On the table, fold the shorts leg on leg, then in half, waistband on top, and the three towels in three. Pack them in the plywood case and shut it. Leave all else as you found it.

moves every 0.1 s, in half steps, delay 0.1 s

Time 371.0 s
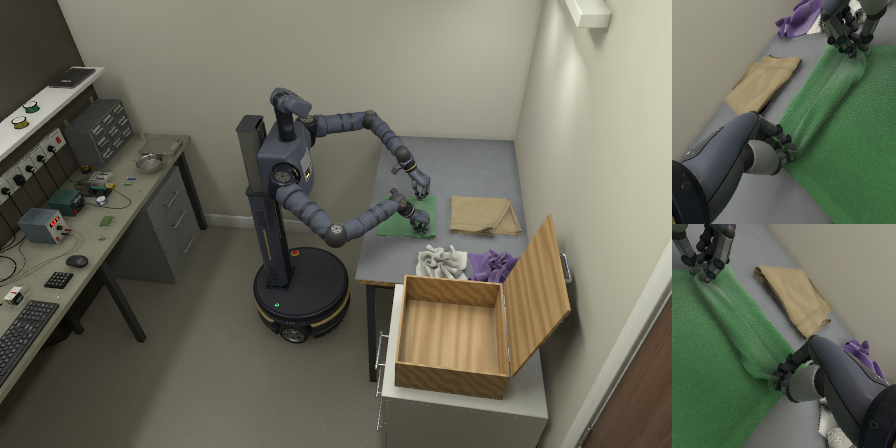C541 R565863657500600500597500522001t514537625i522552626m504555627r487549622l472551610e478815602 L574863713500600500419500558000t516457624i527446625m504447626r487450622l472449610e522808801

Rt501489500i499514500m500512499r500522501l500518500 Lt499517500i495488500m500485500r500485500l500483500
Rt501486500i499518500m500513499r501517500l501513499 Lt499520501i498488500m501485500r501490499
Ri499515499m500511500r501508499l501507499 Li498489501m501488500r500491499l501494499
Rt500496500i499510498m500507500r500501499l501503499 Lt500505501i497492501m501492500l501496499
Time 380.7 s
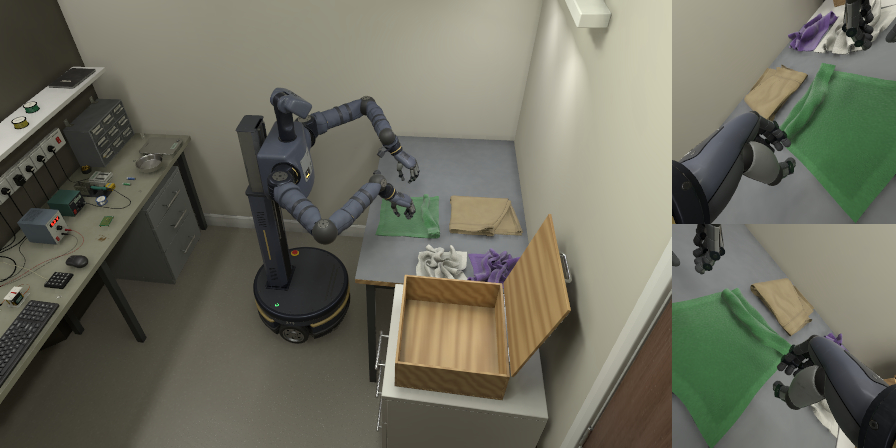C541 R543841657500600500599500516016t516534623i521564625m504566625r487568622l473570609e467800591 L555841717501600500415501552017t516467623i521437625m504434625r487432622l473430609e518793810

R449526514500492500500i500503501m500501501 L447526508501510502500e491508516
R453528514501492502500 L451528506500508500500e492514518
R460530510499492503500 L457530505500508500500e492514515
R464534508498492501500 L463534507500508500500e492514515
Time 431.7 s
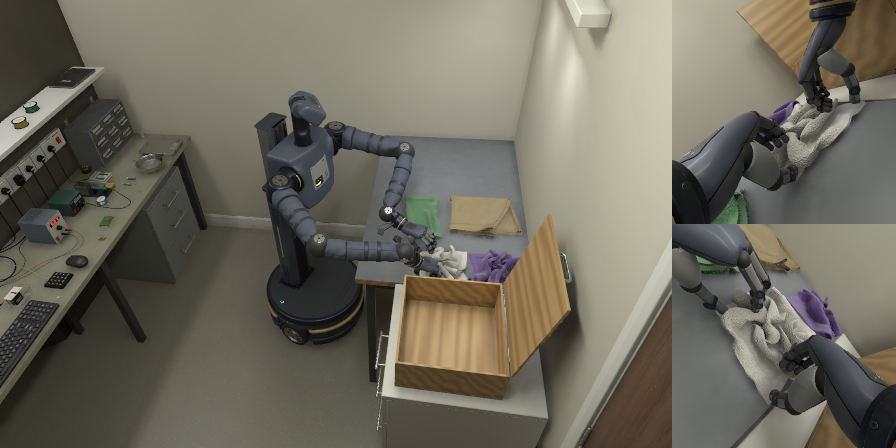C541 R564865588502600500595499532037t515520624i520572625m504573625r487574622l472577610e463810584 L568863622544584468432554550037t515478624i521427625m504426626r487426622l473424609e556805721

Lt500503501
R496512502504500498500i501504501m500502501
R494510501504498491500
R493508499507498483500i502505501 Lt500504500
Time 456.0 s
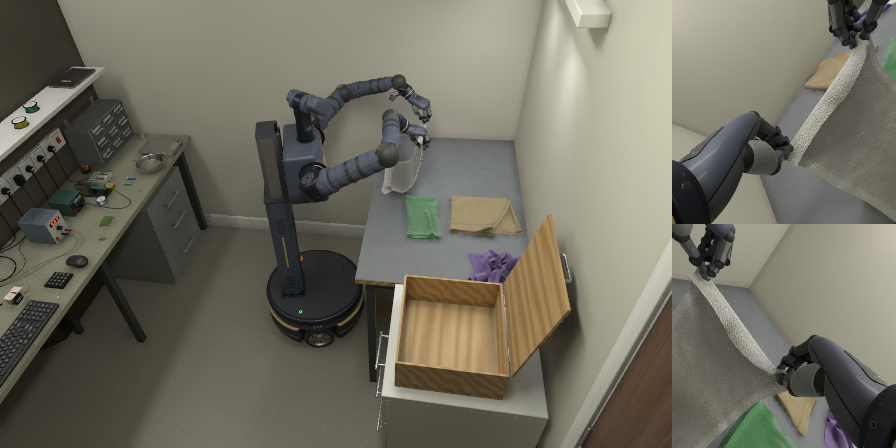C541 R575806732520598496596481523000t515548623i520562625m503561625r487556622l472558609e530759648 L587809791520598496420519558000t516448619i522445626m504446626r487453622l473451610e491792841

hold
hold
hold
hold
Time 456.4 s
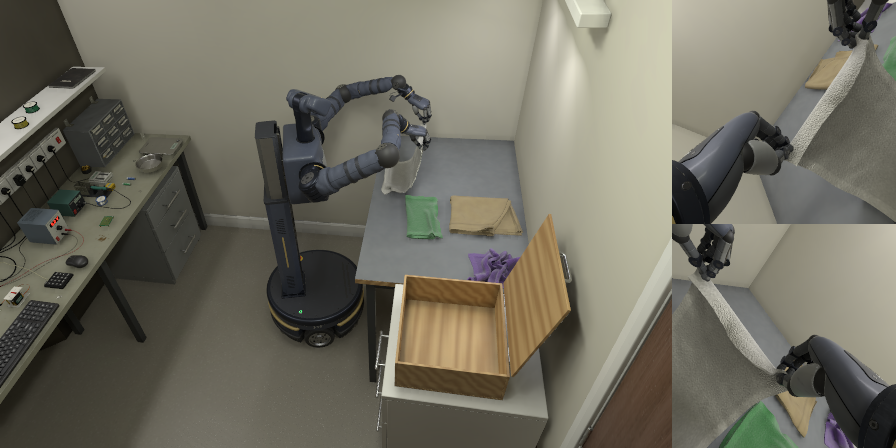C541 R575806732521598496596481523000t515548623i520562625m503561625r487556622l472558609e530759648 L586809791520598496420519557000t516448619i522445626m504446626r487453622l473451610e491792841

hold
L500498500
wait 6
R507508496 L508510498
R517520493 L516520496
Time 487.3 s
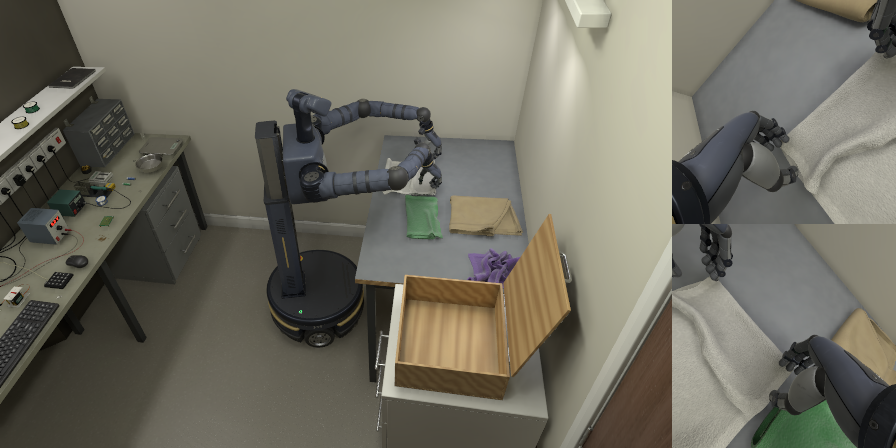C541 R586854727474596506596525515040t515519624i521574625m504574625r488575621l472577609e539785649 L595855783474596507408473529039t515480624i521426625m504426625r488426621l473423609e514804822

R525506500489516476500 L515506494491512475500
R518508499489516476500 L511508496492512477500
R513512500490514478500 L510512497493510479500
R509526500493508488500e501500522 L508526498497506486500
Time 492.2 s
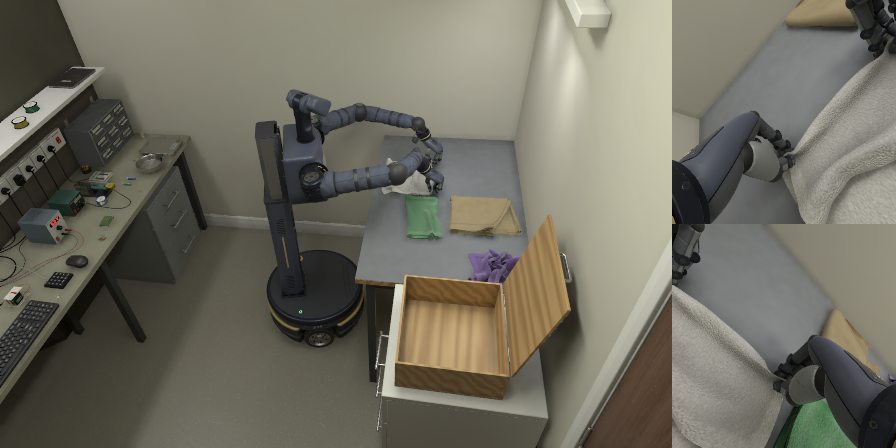C541 R593864727493600500600507502000t515536624i521551626m502548626r488547621l473548609e540786657 L600864782493600503408493539000t517464624i522450626m508449625r488453622l473451609e510810825

R521490497503500505500 L524490498499500507500
R530496500504500507500 L533494498499500507500
R537496501502500508500 L541494500501500506500
R545496503502500508500 L548496504502500508500
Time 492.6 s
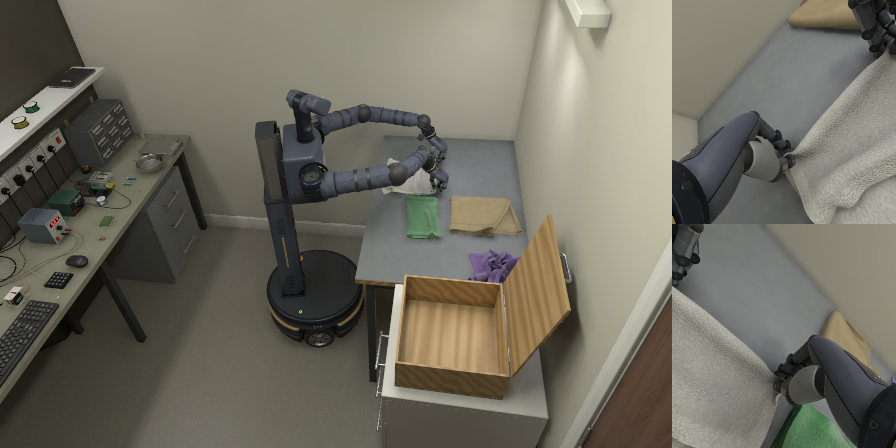C541 R598862727489599501599511502000t515536624i521551626m502548626r488547621l473548609e540788657 L606863782489599502409489539000t517464624i522450626m508449625r488453622l473451609e514810820

R547498506504500507500 L551498506502500508500
R543500504503500505500 L546498505501500506500
R533500502502500504500 L536498503
R516498500 L520500503501500502500
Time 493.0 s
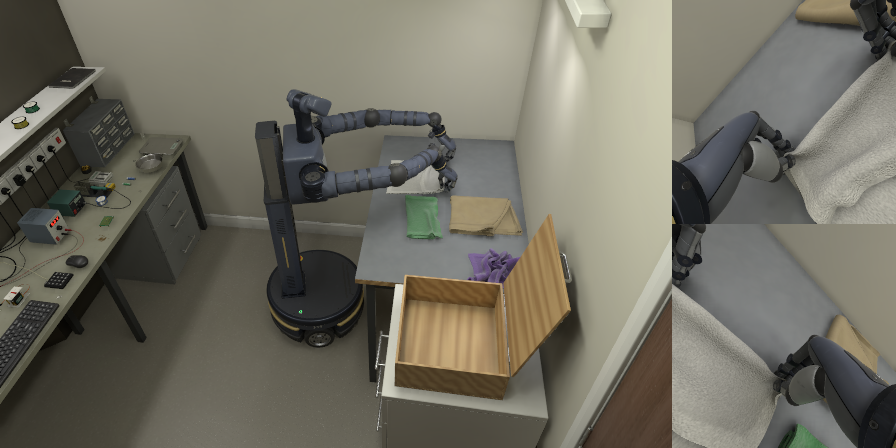C541 R607862728484599503599516502000t515535624i521551626m502548626r488547621l473548609e540793663 L616862783483599503409484539000t517464624i522450626m508449625r488453622l473451609e523808806

R503498501
hold
hold
hold
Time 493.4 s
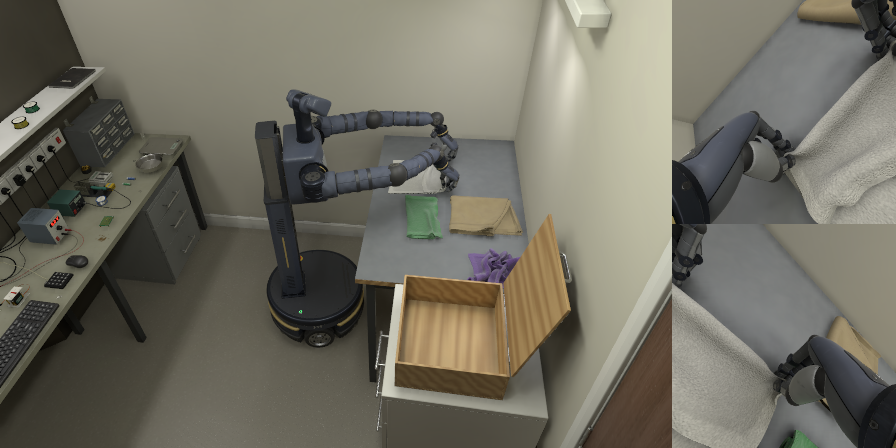C541 R608862728483599503599516502000t515535624i521551626m502548626r488547621l473548609e540794665 L617862783483598503410483539000t517464624i522450626m508449625r488453622l473451609e526808801

hold
R494492501 L494490501
R488482502e499478494 L488482502499500498500
R479472503499500498500 L481472506
R471464505 L473466508499500498500
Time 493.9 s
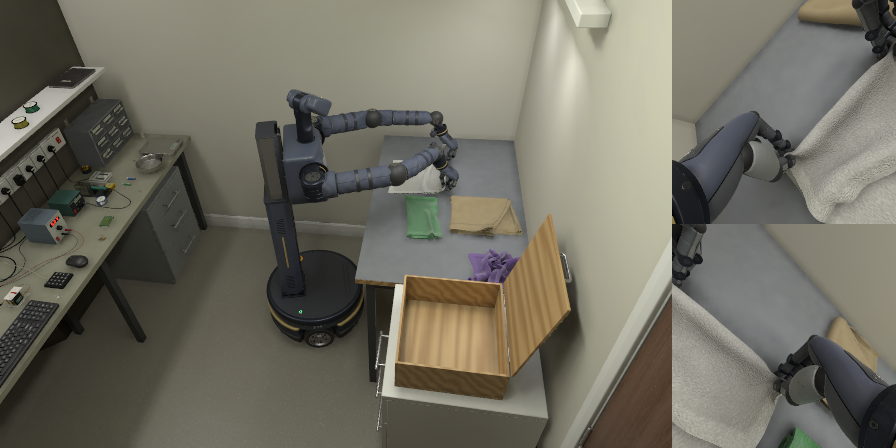C541 R606860728484599503599516502000t515536624i521551626m502548626r488547621l473548609e540790663 L616860783484599503409484539000t517464624i522450626m508449625r488453622l473451609e523807806

R469462506499500498500 L468462508499500498500
R469464506499500498500 L467462506501500497500e472484549
R466466505499500498500 L469464506499500498500e476478543
R466466505499500498500 L468466508499500498500e472486540
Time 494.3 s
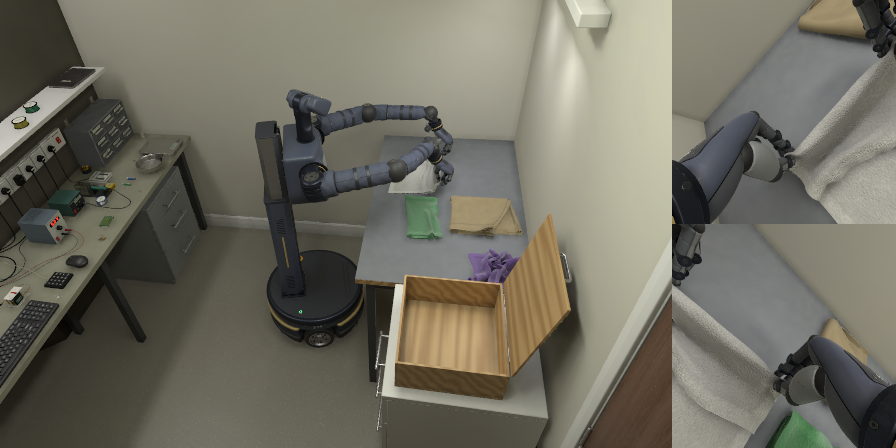C541 R601853729486599503599514502000t515536624i521551626m502548626r488547621l473548609e540785660 L610853785485599503409485539000t517464624i522450626m508449625r488453622l473451609e519805814

R466466505499500498500 L468466508498500496500e471492539
R464468506498500496500 L465468507498500496500e471488539
R463472507498500496500 L464470508498500496500
R464470508500500496500 L464470508
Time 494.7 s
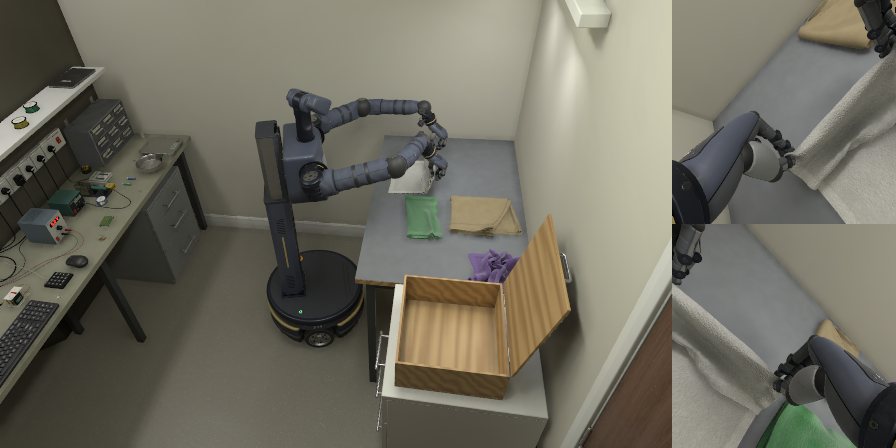C541 R592845731488599502599512501000t515536624i521551626m502548626r488547621l473548609e538777657 L602845786489599502409489539000t517464624i522450626m508449625r488453622l473451609e511801825

R463468507 L464468508501502497500
R463472507499500498500 L464472508500500496500
R469478506499500498500 L469478506
R478486505499500498500i497475487 L478484505499500498500
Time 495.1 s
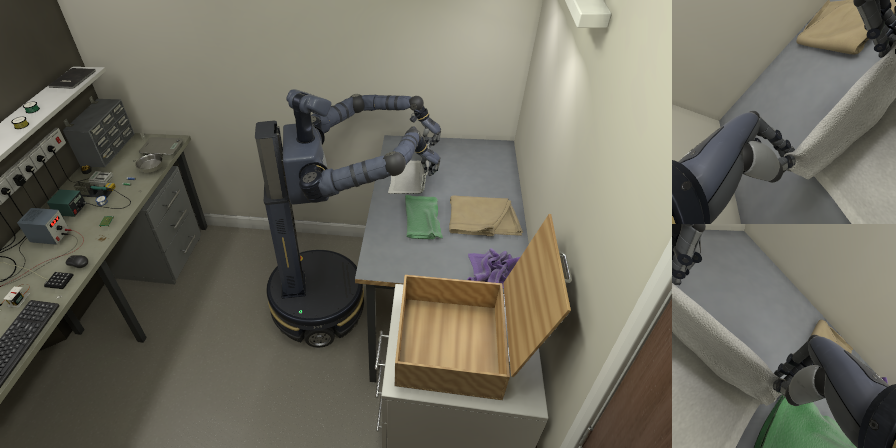C541 R584839732491600502600509501000t515536624i521552626m502548626r488547621l473548609e537772656 L594839788491600502408491539000t517464624i522450626m508449625r488453622l473451609e505800832

R489492501 L490492503
L496498502
hold
hold
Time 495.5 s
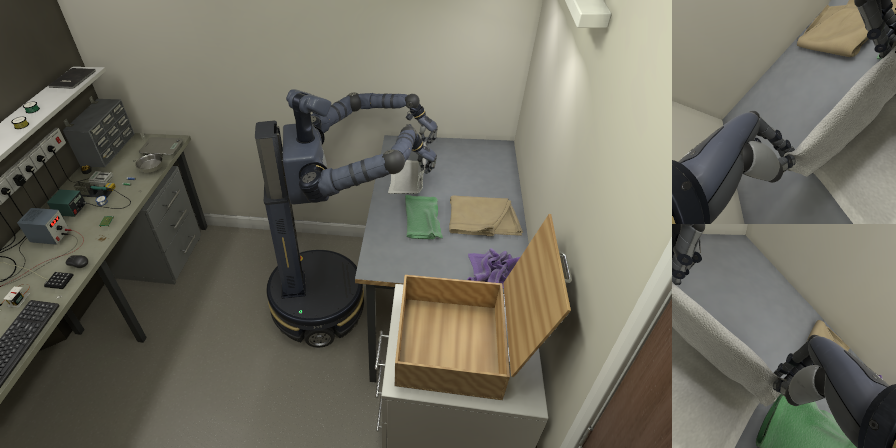C541 R582837733492600502600508501000t516536624i522551626m502548626r488547621l473548609e536771656 L592837788492600502408492539000t517464624i522450626m508449625r488453622l473451609e504799833

hold
hold
R489506501500498496500e496488502 L491504500498500496500
R479510503498498492500e496488502 L480510504498500492500
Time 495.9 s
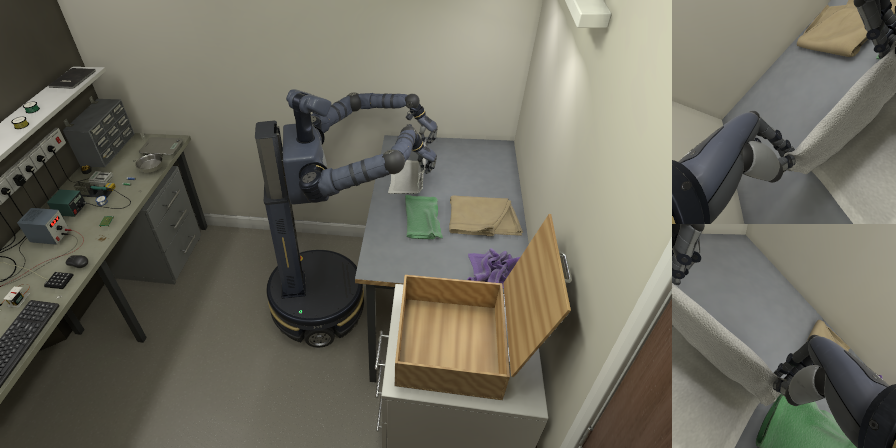C541 R582837733492600502600508501000t516536624i522551626m502548626r488547621l473548609e536770656 L592837788492600502408492539000t517464624i522450626m508449625r488453622l473451609e503800833

R466514505497498486500e497490504 L465516507498500488500
R458520507496498484500e498492508 L456520508498500483500
R455524506497496481500e498492513 L452526508497500481500
R455526506497496481500e498494517 L454526507495500482500
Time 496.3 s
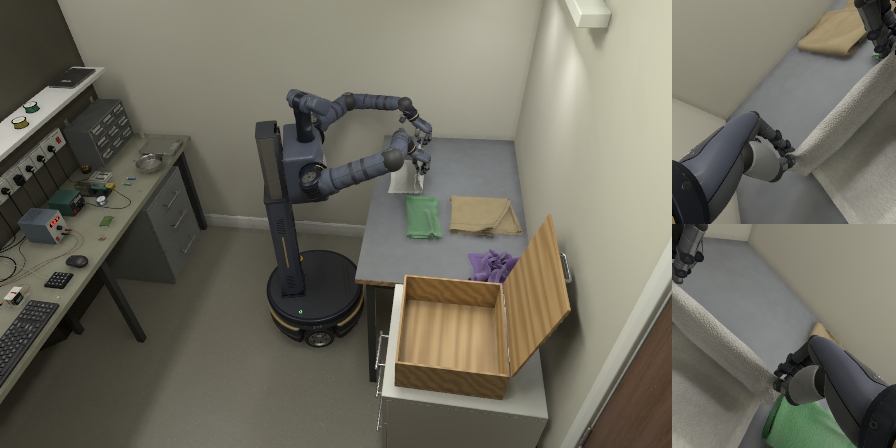C541 R576841734501600500600499503000t516536624i522552626m502548626r488547621l473548609e536769657 L586841789501600500408501539000t517464624i522450626m508449625r488453622l473451609e495802839

R455528506495496482500 L456528508495502482500i496524488
R457528505495498482500 L456528508497502481500
R457530505495496482500 L455530506497500481500t503463481
R457532505495496482500e505520529 L455532506495500482500
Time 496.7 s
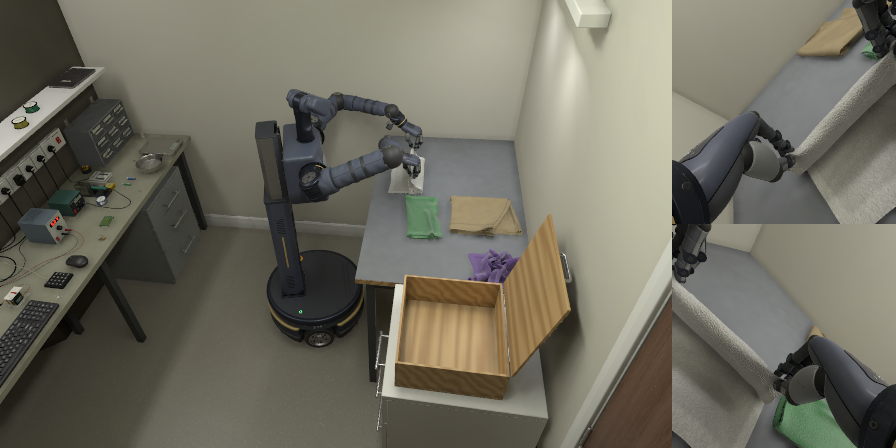C541 R567846735515599497599485505000t516536624i522552626m502548626r488547621l473548609e535768661 L577847791515599497409515540000t517464624i522450626m508449626r488453622l473451609e481804846

R457532505495496482500e510538527 L458532507495500482500
R459532504495496482500e512548526 L460532506497500481500
R457532505494494481500e511550528 L457532505497500481500
R457532505494494481500e508554532 L455530506497500481500
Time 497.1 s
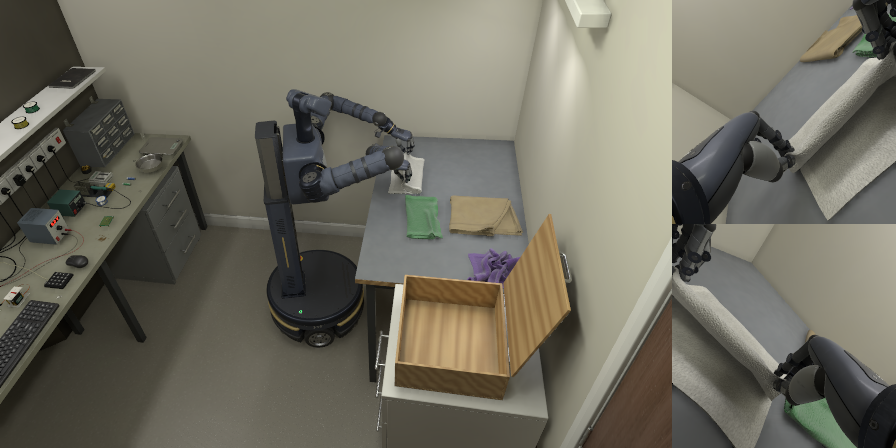C541 R559853736528596494596472509000t516536624i522552626m502548626r488547621l473548609e537775667 L568853792528596495412528539000t517464624i522449626m508448626r488453622l473451609e468806850

R454528507493494483500e507556530 L456528508496500480500
R455526506493494483500e504556532 L456526508497500481500
R463522504494496485500e499546532 L464520506497500486500
R474516503496496489500e497536524 L474514503497500490500
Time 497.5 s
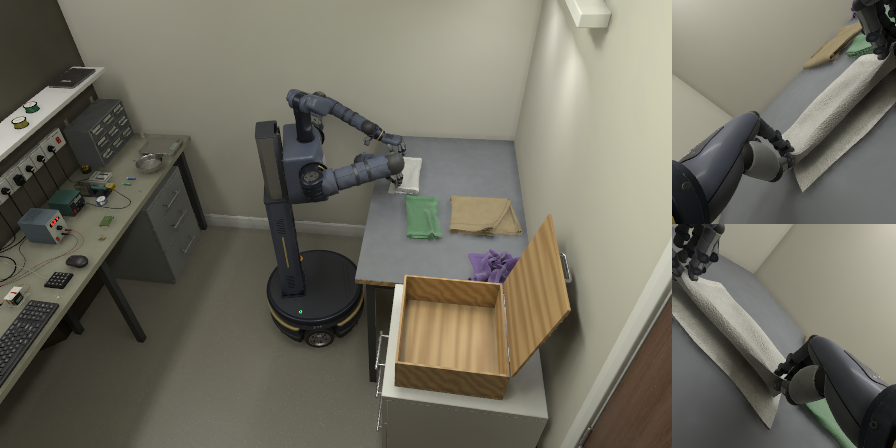C541 R549860737543590491590459516000t516537624i522552626m502548626r488547621l473548609e538789675 L558860793543590492418543537000t517464624i522449626m508448626r488453622l473451609e455804852

R487508500 L488506502499500494500
R496502500 L496502500
hold
hold
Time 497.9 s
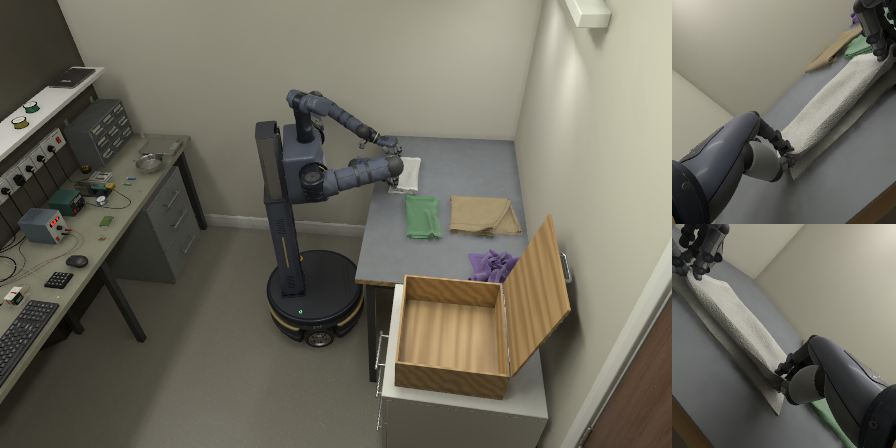C541 R546861738546588491588456518000t516537624i522552626m502548626r488547621l473548609e538792677 L555861793546588491419546537000t517463624i522449626m508448626r488453622l473451609e453804852

hold
hold
R488504495e500520500 L487502498
R477506495e503538496 L477506496
R482504496e503530494 L482506496
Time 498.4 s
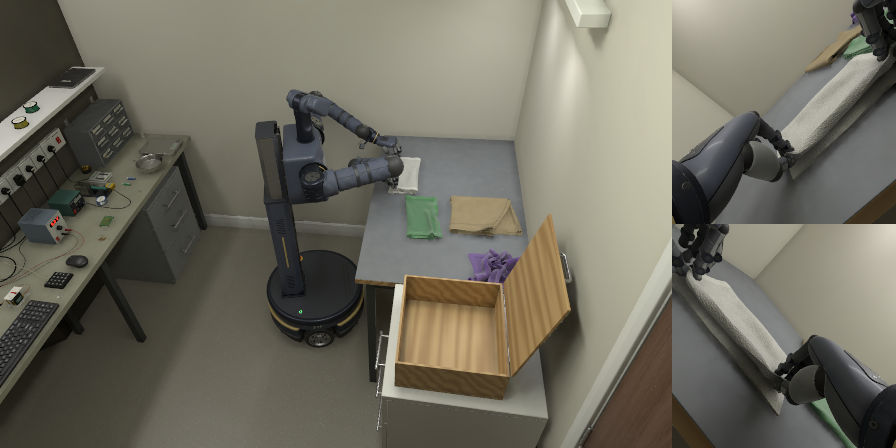C541 R546861737546588491588456518000t516537624i522552626m502548626r488547621l473548609e538793676 L554861793546588491419546537000t517463624i522449626m508448626r488453622l473451609e452803852

hold
L500500500
R500502500
Rt504537481i496475488l500501500 Lt503464482i496524488
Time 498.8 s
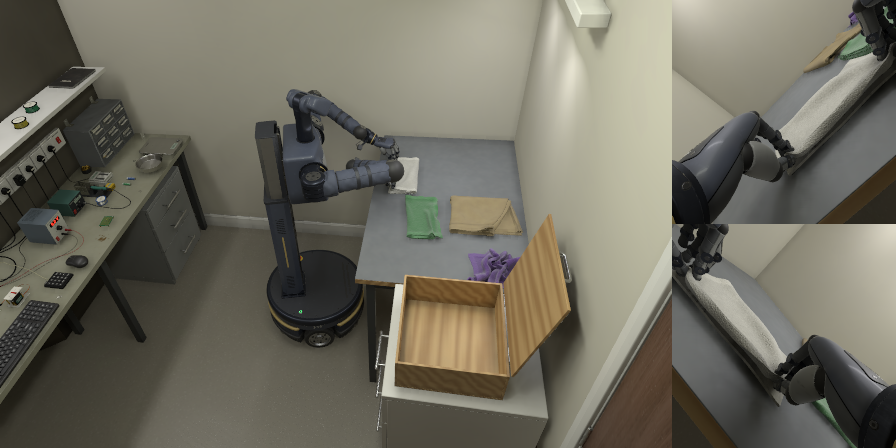C541 R543862737546588491588456518000t516537624i522552626m502548626r488547621l473548609e539797676 L552862793546588491419546537000t517463624i522449626m508448626r488453622l473451609e451803852

Rt502526489i498484493m502495496r499505501l498506501 Lt501475489i498513494m496506496r499494501l498495501
Rt500503498i499503499m502510499r499512501l498514501 Lt499496498i499496499m497494499r499486501l498487501
Rt498487500i498515500m501516499r499518501l499520501 Lt498512501i499484501m498486500r500478500l499480500
Rt498484500i497518499m501518499r500518500l501515500 Lt498516501i499481499m499487499l501482499
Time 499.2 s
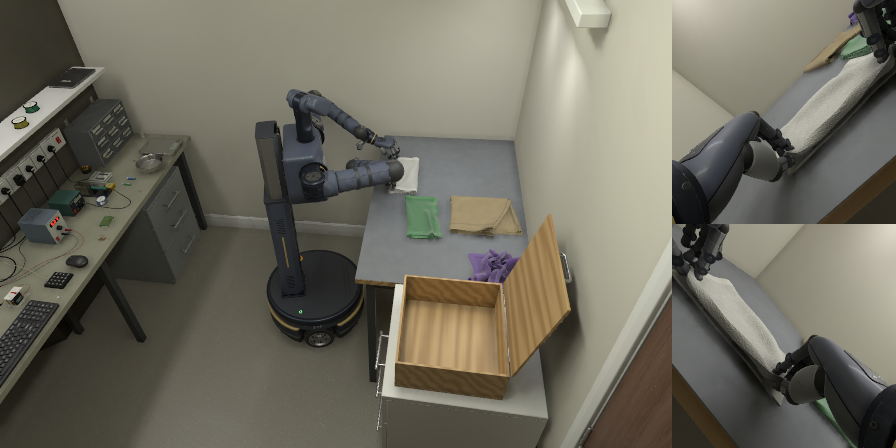C541 R543862737546588491588456518003t516537624i524556626m503555626r487555622l471559610e539797676 L552862793546588491419546537003t516462623i522445626m505445625r487443622l471442610e451802852

Rt499484501i497517499m501515500r501511499l501508499 Lt499517501i499483498m499485499r500490499
Rt500494500i499507499m501507500r501507499l501505499 Lt500507500i499493499m499492500l501495499
Rt500499500 Lt500501500i500499500
Rt500502500 Lm500500501r500499500
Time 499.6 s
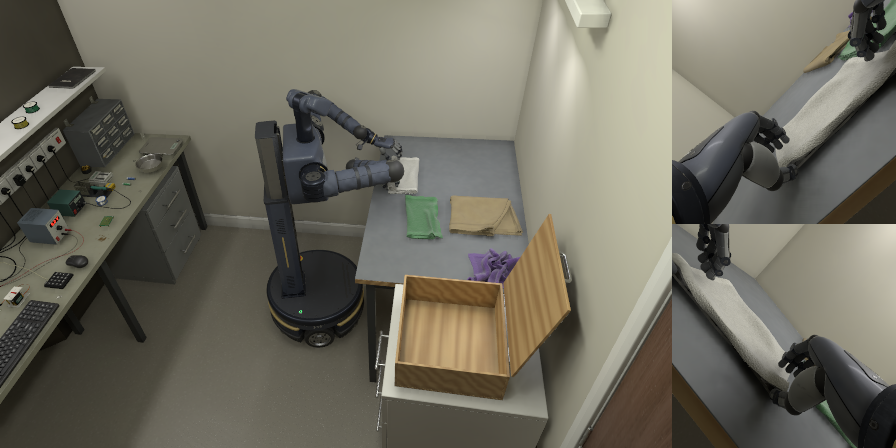C541 R543862737546588491588456518036t515521624i521572625m504571625r488571621l472572609e539797676 L552862793546588491419546537036t515479624i521427625m504429625r487429621l472427609e451802852

Ri500499500l500501500
Li500501500
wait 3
R489498501499498503500t500497500i500503500m500503500r500503500l500504500 L492498502500500504500t500503500i500497500m500497500r500497500l500497500
R481494503499498507500e502514492 L484496504502500508500
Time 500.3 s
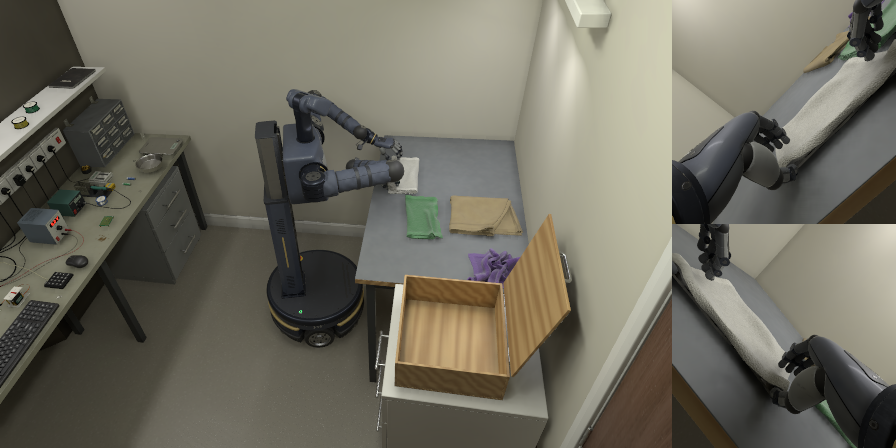C541 R542862737545589491588457518034t515522624i521572625m504572625r488573621l472574609e539797676 L552862793545589491419545537035t515478624i521428625m504428626r487428621l472426609e451802852

R481490503500496513500e505522477 L481490503502500512500
R488486502502494520500e506508469 L486484503503500519500
R496478500503496523500e505480468 L494478501505500522500e496496500
R502470499503498523500e505468463 L500470500506500524500e501498502
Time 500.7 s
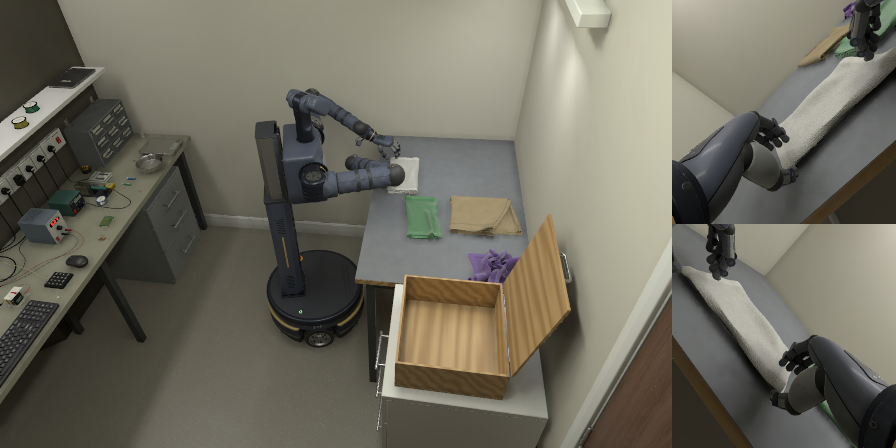C541 R539859738534594493593468520039t515520624i521574625m504574625r488575621l472577609e540798670 L549859794534594494414534538039t515480624i521426625m504426626r487425622l472424609e449800853

R502464499504496525500e505474459 L501464497504500525500e509504500
R502460499504496525500e504480457 L501460497504502525500e523506501
R502462499504498520500e501482465 L501466497504502520500e524506498
R502470499503498514500 L501472497503500514500e521502500
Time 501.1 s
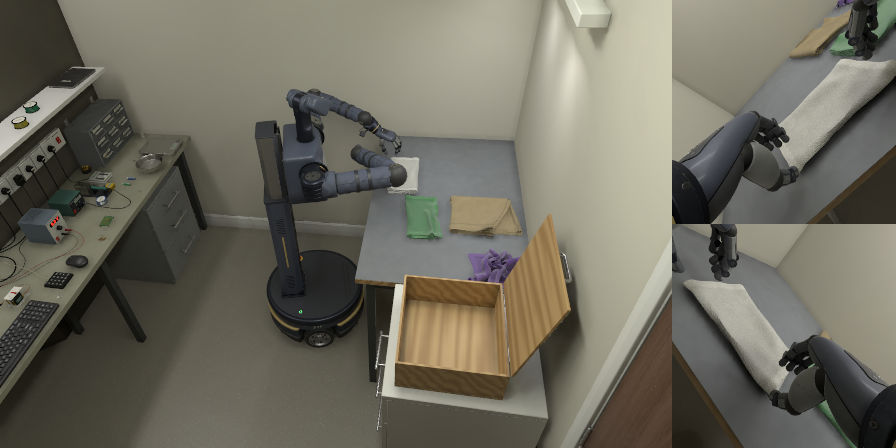C541 R539852738519598496596483522039t515520624i521574625m504574625r488575621l472577609e540794663 L548852794519598496410519539039t515481624i521426625m504426626r487425622l472424609e452801853

L499484498500500509500
R500496500
hold
hold
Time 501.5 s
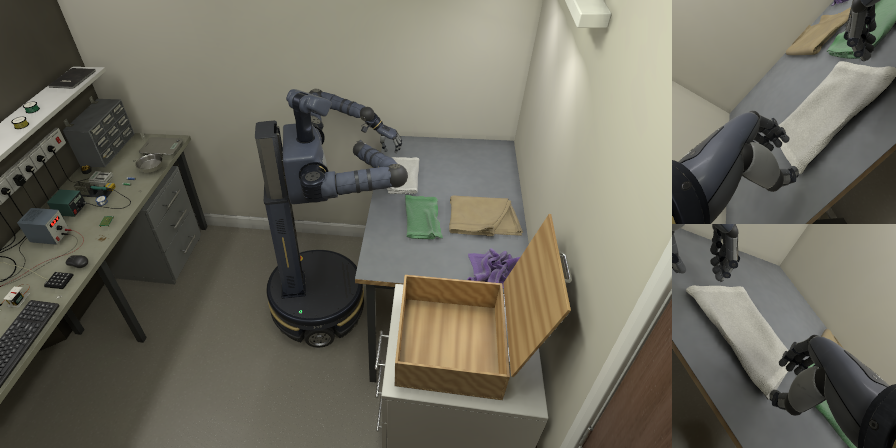C541 R539849738514599497597487523039t515520624i521574625m504574625r488575621l472577609e540792660 L548849794514599497409514540039t515481624i521426625m504426626r487425622l472424609e455801852

B500500497
B500500489
B500500476
R501500497 L501500497 B500500462
L503500496 B500500451
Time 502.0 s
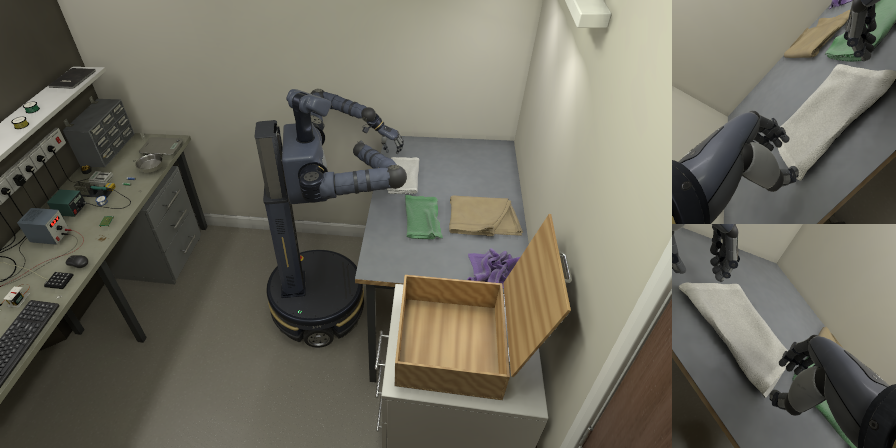C541 R540849733514599496597487518039t515520624i521574625m504574625r488575621l472577609e537792654 L552849788514599496411514544039t515481624i521426625m504426626r487425622l472424609e464801851

B500500442
L501498497 B500500435
R499498498 B500500429
B500500425
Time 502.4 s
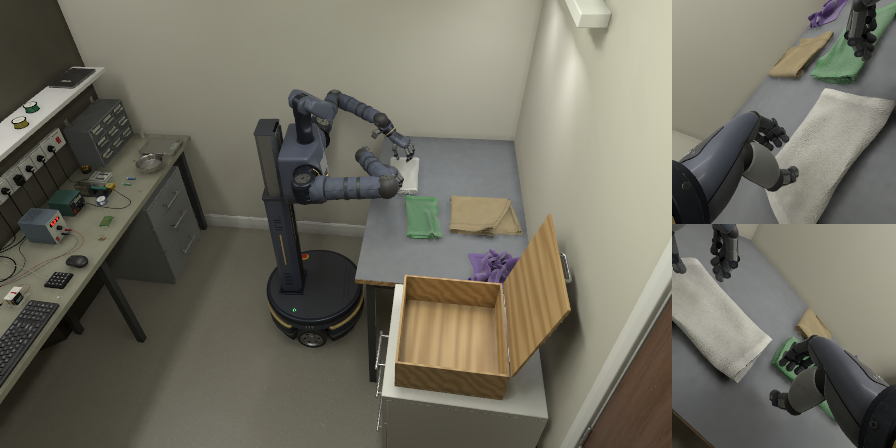C541 R542849714513599494599487500039t515520624i521574625m504574625r488575621l472577609e524792636 L564849766513599494420514559039t515481624i521426625m504426626r487425622l472424609e490801843

L501500497 B500500423
R499500498 B500500424
B500500427
L498500501 B500500433
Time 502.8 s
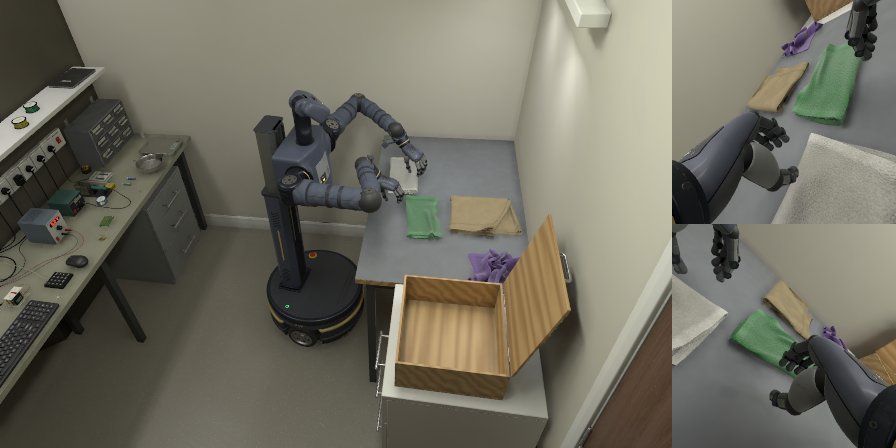C541 R540849692512599491597487480039t515520624i521574625m504574625r488575621l472577609e509792621 L572849739511599492434514574039t515481624i521426625m504426626r487425622l472424609e512801832

B500500440
B500500449
R501500502 B500500460
L499500503 B500500472
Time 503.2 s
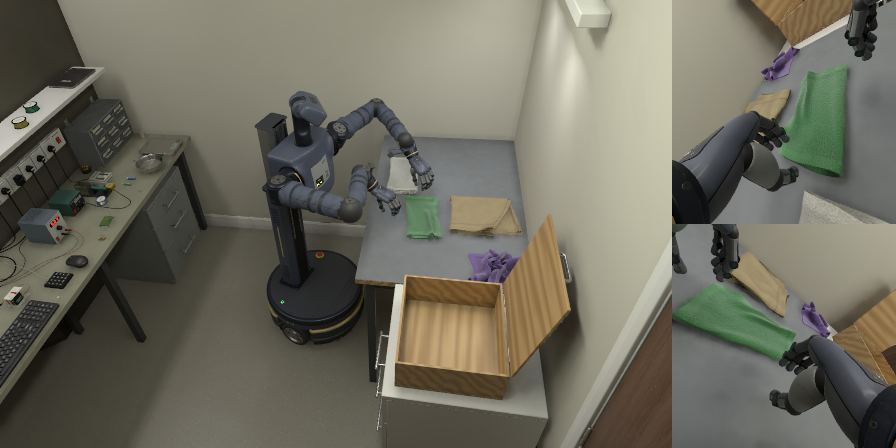C541 R534849672510599489591487461039t515520624i521574625m504574625r488575621l472577609e488792608 L574849711509599490450514586039t515481624i521426625m504426626r487425622l472424609e536801813

B500500484
R500500504 L500498504 B503500495
B512500500
B526500501
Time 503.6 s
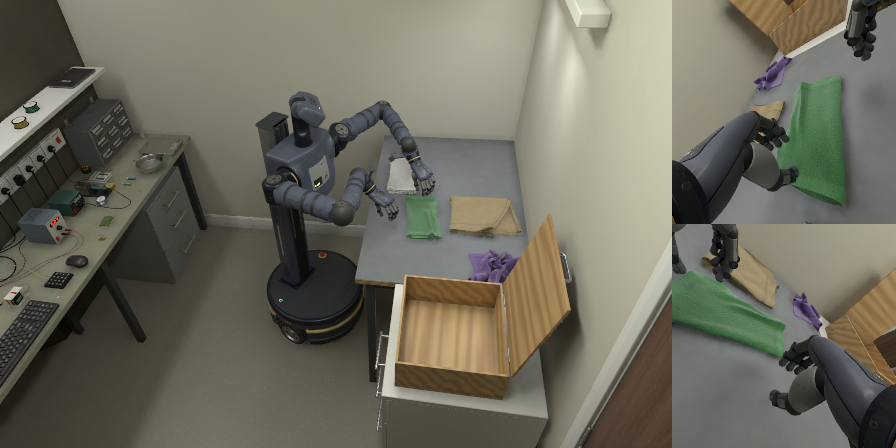C541 R532849668510599489589487457039t515520624i521574625m504574625r488575621l472577609e485792607 L574849706509599489454514588039t515481624i521426625m504426626r487425622l472424609e538801810

R504502495 B540500500
B550500500
B557500499
B560500499
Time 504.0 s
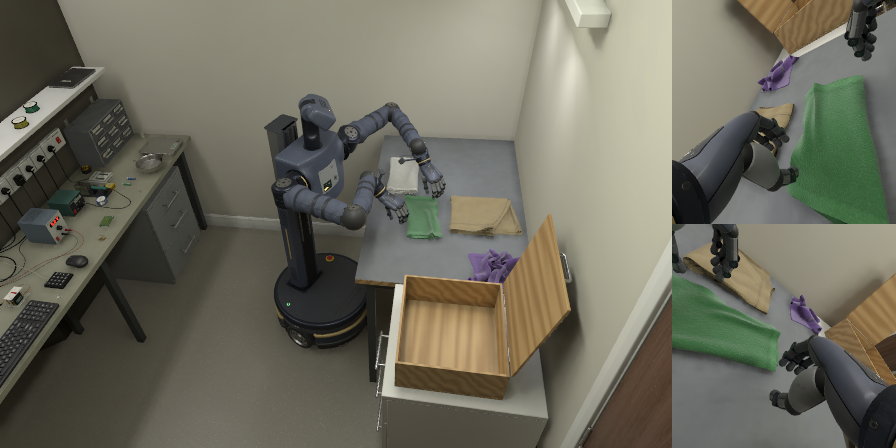C541 R545849660510599489589487457039t515520624i521574625m504574625r488575621l472577609e498792598 L587849697509599489454514587039t515481624i521426625m504426626r487425622l472424609e551801801

B559500499
B554500499
B545500499
L496498502 B533500499
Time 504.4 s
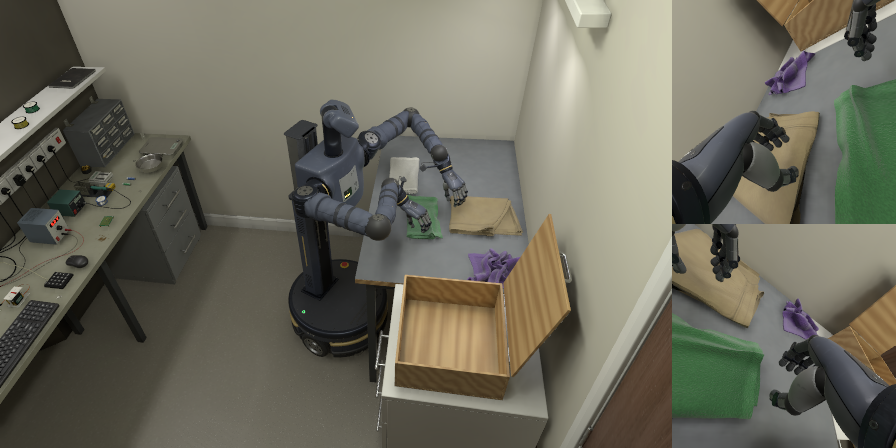C541 R566849645509599489589487457039t515520624i521574625m504574625r488575621l472577609e519792584 L608850683509599489454514588039t515481624i521426625m504426626r487425622l472424609e572801787

R495498503500500500500 B520500500
B507500503
B500500514
B499500531
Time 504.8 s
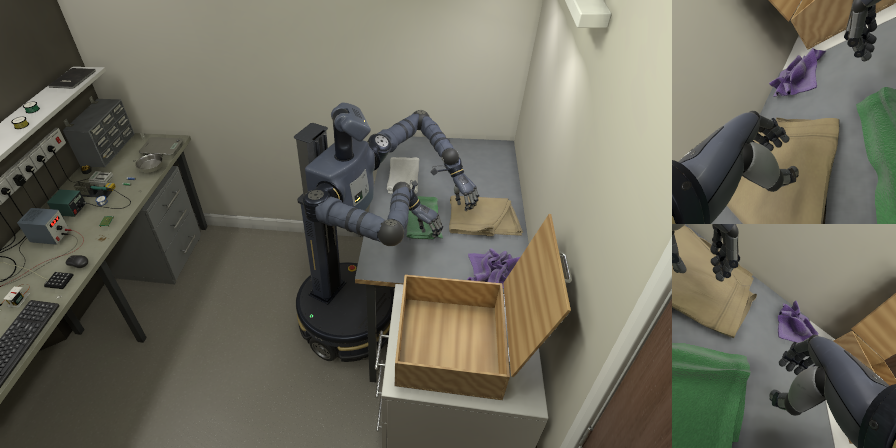C541 R575850640509599489590487458039t515520624i521574625m504574625r488575621l472577609e528792579 L616850678509599489453513587039t515481624i521426625m504426626r487425622l472424609e579801783

R500498504 L500500504 B500500548
B500500559
B500500564
L496498502 B500500564
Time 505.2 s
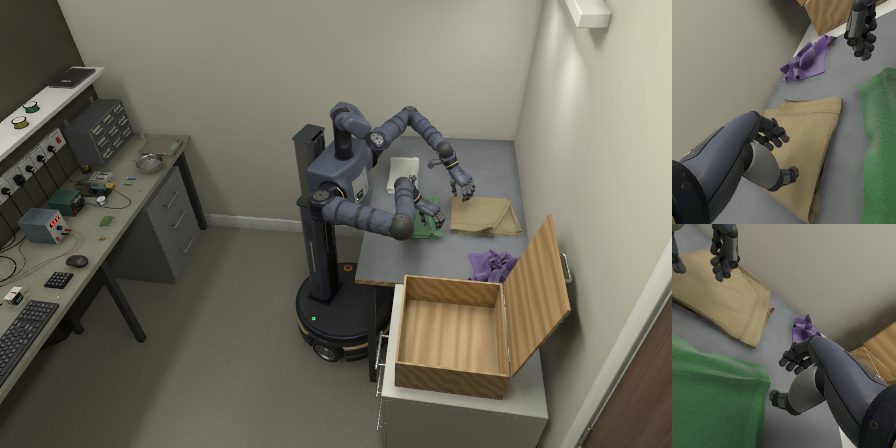C541 R580849655510599491595487471039t515520624i521574625m504574625r488575621l472577609e545792589 L616850699510599491441514580039t515481624i521426625m504426626r487425622l472424609e561801798

B500500557
B500500545
L501500497 B500500528
B500500511
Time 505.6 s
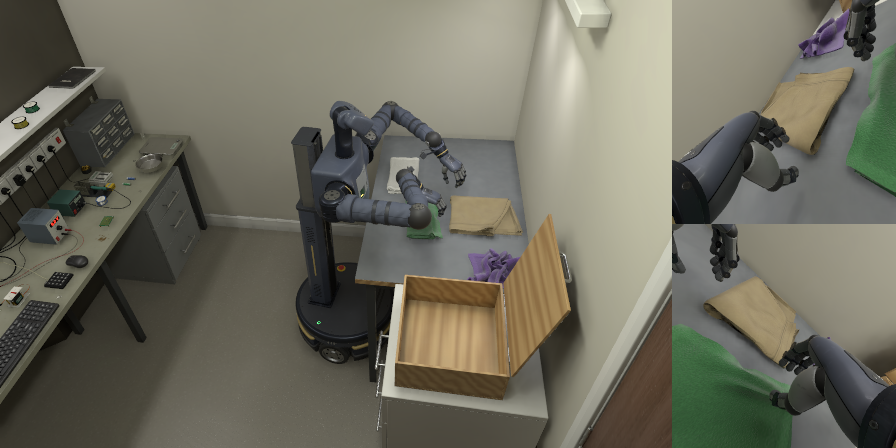C541 R583849670512599492598487486039t515520624i521574625m504574625r488575621l472577609e556792597 L611849719512599492430514570039t515481624i521426625m504426626r487425622l472424609e546801807

R500500496 L502500495
hold
hold
hold
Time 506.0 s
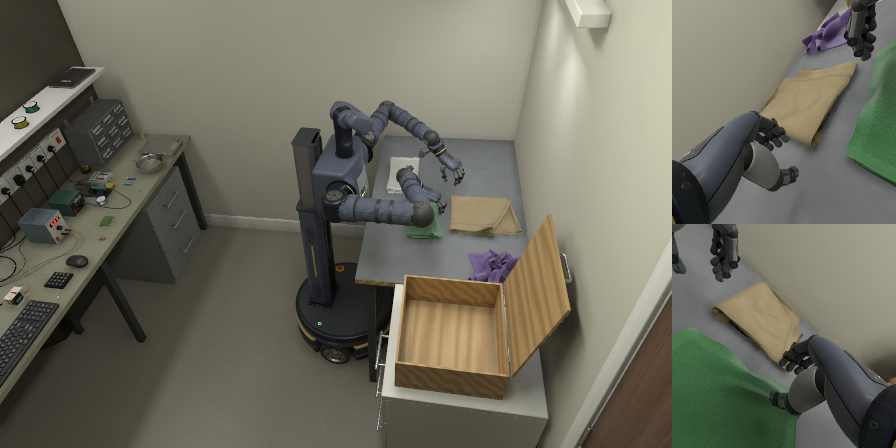C541 R583849672512599492598487487039t515520624i521574625m504574625r488575621l472577609e557792599 L611849721512599492429514569039t515481624i521426625m504426626r487425622l472424609e544801809

R499498498 L499498498
R499486485503498501500 L499486485501498502500
R498470467503496501500 L498474467
R498454446505492502500 L498462446500496504500
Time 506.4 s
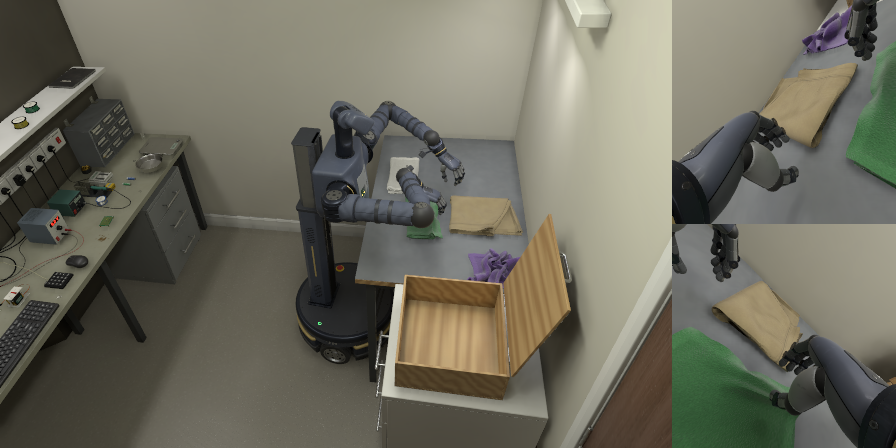C541 R583847670512599494599487488039t515520624i521574625m504574625r488575621l472577609e555790594 L611847719511599493428513568039t515481624i521426625m504426626r487425622l472424609e547802807

R497448431508490502500 L498454433500494504500
R499460423508490502500e439480404 L498462426500496504500
R500476420504490503500 L498476421500496504500
R503488421501492502500 L498486421
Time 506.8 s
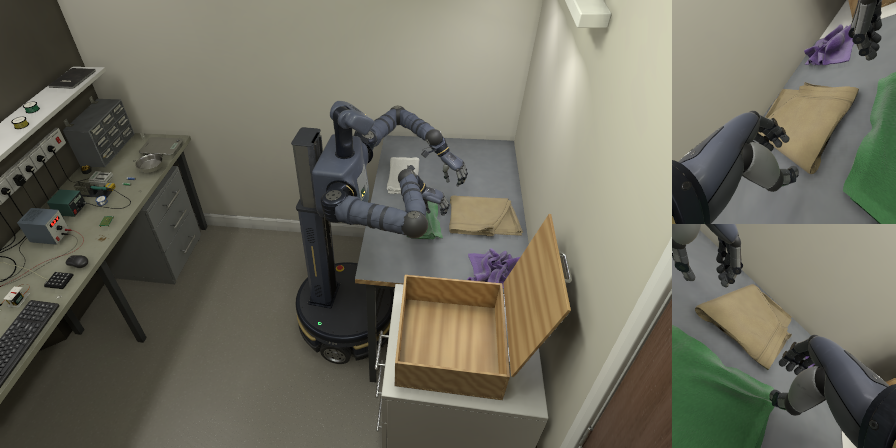C541 R583839657511599499599489494039t515520624i521574625m504574625r488575621l472577609e547787579 L611840707509599493426511566039t515481624i521426625m504426626r487425622l472424609e558805800

R506490419501492502500 L499492423
R508492418501492502500 L500492420
R507494417500492500500 L499492419503498501500e562504425
R509496416500492500500 L501494418
